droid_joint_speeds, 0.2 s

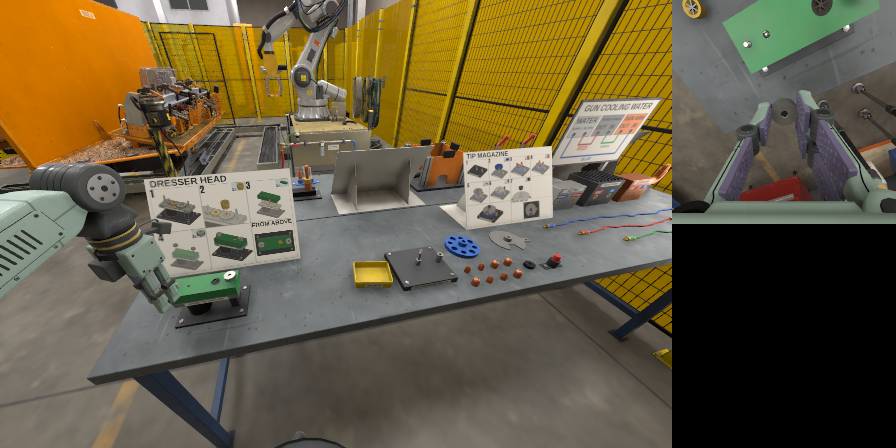R joints -87 106 74 104 70 101 8, 617 249 148, 0 0 -100, -48 -88 0, 25. Torso joints 606. Base. Camera 241 -23 533, 79 -22 -57, -26 -96 0

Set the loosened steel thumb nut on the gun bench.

[-0.08, -0.05, -0.03, 0.12, 0.02, 0.01, 1.76, 0.84, 0.000, 0.000, 0.000, 0.00]
